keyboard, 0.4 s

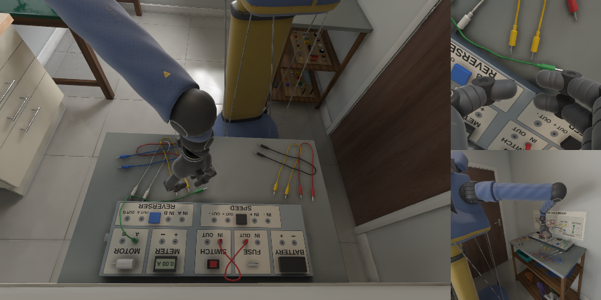R -64 686 281, -12 99 -5, 86 12 50, 20, tips 0 -22 158, 15 21 160, -15 20 160. Base. Camera 793, 7 86 51, 100 -8 0

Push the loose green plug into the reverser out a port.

> d5 f53 w5 e6 x1
